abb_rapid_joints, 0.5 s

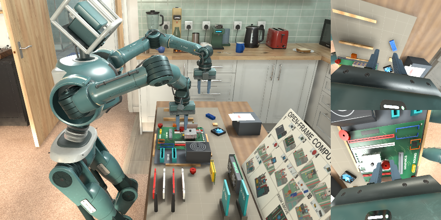R joints 115 6 -122 94 -65 62 158, 430 7 90, 1 -1 -100, -99 -11 -1, 23. L joints 116 37 -122 75 -66 80 121, 554 268 167, 1 0 -100, 100 0 1, 38. Torso joints 395. Base. Camera 376 -1080 683, -2 91 -42, 100 2 0
T_ROB_R: MoveAbsJ [114.9,6.1,-122.1,93.8,-64.7,62.1,158.2], vmax, fine, tool0;
T_ROB_R: g_MoveTo 22.5;
T_ROB_L: MoveAbsJ [116.1,37.1,-122.3,75.4,-66.4,80.4,120.7], vmax, fine, tool0;
T_ROB_L: g_MoveTo 37.7;
Set_torso [395.5];
Set_base [0.0,0.0,0.0];

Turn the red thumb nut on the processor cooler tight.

T_ROB_R: MoveAbsJ [113.7,6.8,-120.5,93.5,-65.9,63.5,147.6], vmax, fine, tool0;
T_ROB_R: g_MoveTo 37.5;
